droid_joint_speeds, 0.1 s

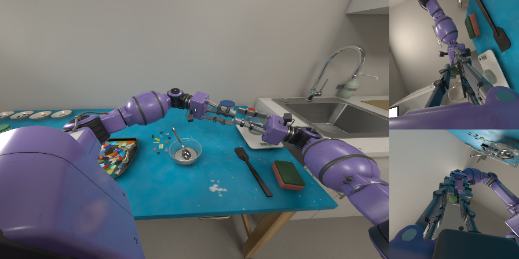R joints 104 22 -60 38 -11 76 -106, 664 234 170, -35 93 15, -93 -33 -14, 30. L joints 43 80 -3 90 153 -59 5, 634 267 189, 35 -92 -16, 7 19 -98, 19. Torso joints 347. Camera 191 59 439, 61 55 -57, 67 -74 0

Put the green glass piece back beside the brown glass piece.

[0.00, -0.02, 0.00, 0.03, -0.01, -0.05, 0.01, 0.77, 0.00, 0.00, 0.00, 0.00, 0.00, 0.00, 0.00, 0.89, 0.000]
